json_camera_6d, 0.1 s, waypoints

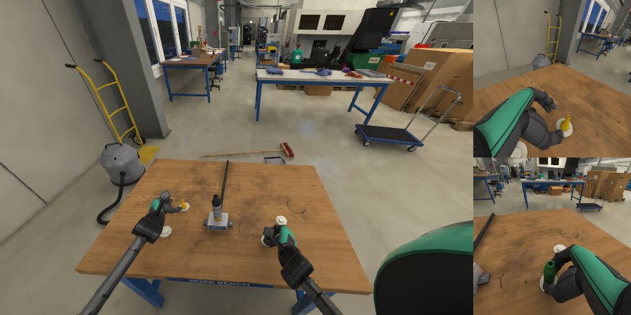R 122 300 619, -43 43 79, 65 -46 61, 18, tips 15 29 124, 24 62 125, 7 62 125, -10 40 63, -21 39 57. L -265 202 693, 37 21 90, 84 34 -43, 43, tips 15 -18 124, 23 -75 125, 7 -76 125, -10 -40 66, -21 -39 60. Camera 1414, 1 -79 -61
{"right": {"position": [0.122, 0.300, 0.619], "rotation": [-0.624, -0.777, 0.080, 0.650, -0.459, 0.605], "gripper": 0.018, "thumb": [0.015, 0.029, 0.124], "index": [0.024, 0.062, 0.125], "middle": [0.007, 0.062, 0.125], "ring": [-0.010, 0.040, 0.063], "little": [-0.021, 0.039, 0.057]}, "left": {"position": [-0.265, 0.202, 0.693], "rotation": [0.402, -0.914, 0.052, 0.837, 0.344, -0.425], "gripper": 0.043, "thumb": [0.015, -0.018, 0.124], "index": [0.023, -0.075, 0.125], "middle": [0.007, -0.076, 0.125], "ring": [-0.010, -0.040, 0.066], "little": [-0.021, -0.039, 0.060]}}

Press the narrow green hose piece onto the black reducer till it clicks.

{"right": {"position": [0.112, 0.264, 0.604], "rotation": [-0.623, -0.779, 0.072, 0.650, -0.464, 0.602], "gripper": 0.003, "thumb": [0.016, 0.042, 0.120], "index": [0.023, 0.055, 0.123], "middle": [0.006, 0.054, 0.122], "ring": [-0.010, 0.040, 0.059], "little": [-0.020, 0.039, 0.054]}, "left": {"position": [-0.266, 0.203, 0.693], "rotation": [0.402, -0.914, 0.052, 0.837, 0.344, -0.425], "gripper": 0.043, "thumb": [0.015, -0.018, 0.124], "index": [0.023, -0.075, 0.125], "middle": [0.007, -0.076, 0.125], "ring": [-0.010, -0.040, 0.066], "little": [-0.021, -0.039, 0.060]}}
